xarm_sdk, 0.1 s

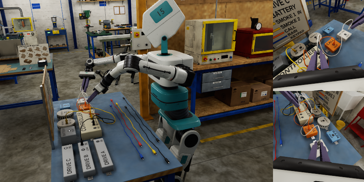R 573 -459 111, 36 61 -71, 86 -51 0, 12. L 555 -159 140, 59 -38 -71, -54 -84 0, 12. Base. Camera 659 1348 720, -26 -90 -34, -95 29 -4
right.set_servo_cartesian([572.7, -459.0, 110.6, 179.9, -45.1, 59.5])
right.set_gripper_position(77)
left.set_servo_cartesian([555.1, -158.5, 140.5, -179.9, -44.5, -32.8])
left.set_gripper_position(77)
base.move(0.0, 0.0, 0.0)

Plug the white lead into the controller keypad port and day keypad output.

right.set_servo_cartesian([574.8, -456.6, 91.6, 180.0, -45.0, 59.5])
right.set_gripper_position(1)
left.set_servo_cartesian([556.7, -162.3, 112.4, -180.0, -45.2, -32.8])
left.set_gripper_position(1)
base.move(-0.1, 0.0, 0.0)
